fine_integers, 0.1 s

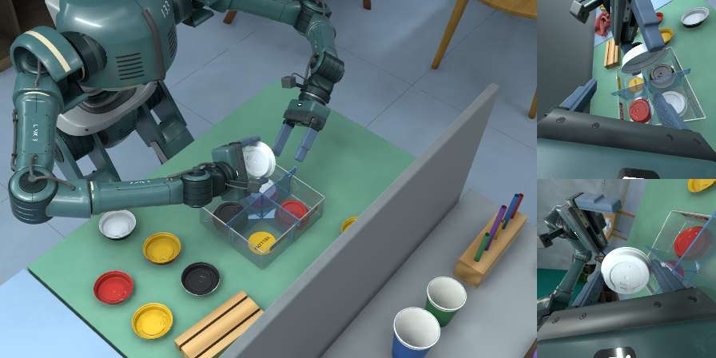R 455 -6 965, -3 93 -38, 53 -31 -79, 82. L 493 53 969, 16 -82 -56, -77 25 -59, 98. Base. Camera 1116 -803 2072, -41 52 -75, 76 65 3
45540,-600,96459,-18912,-5672,-3399,8233,49272,5335,96877,11969,-22545,13044,9832,0,0,0

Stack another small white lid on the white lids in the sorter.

44902,616,94927,-21301,-6790,-2834,7979,51697,6155,94888,10023,-25399,11811,9831,-14,1,0
